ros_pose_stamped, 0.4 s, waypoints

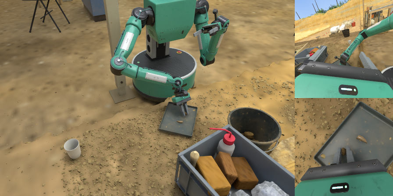R 638 -187 276, 53 6 -85, 11 -99 -1, 16. L 415 33 679, 29 -95 -7, -88 -24 -42, 110. Camera 1401 -786 1205, -70 31 -65, 42 91 -2
right_pose: {position: {x: 0.6378, y: -0.1872, z: 0.2763}, orientation: {x: -0.960, y: -0.050, z: -0.275, w: 0.019}}
right_gripper: {position: 0.0161}
left_pose: {position: {x: 0.4149, y: 0.0330, z: 0.6790}, orientation: {x: 0.482, y: -0.551, z: 0.621, w: 0.280}}
left_gripper: {position: 0.1100}

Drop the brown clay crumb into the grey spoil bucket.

right_pose: {position: {x: 0.6504, y: -0.1803, z: 0.3304}, orientation: {x: -0.958, y: -0.053, z: -0.281, w: 0.018}}
right_gripper: {position: 0.0123}
left_pose: {position: {x: 0.4149, y: 0.0331, z: 0.6790}, orientation: {x: 0.482, y: -0.551, z: 0.622, w: 0.279}}
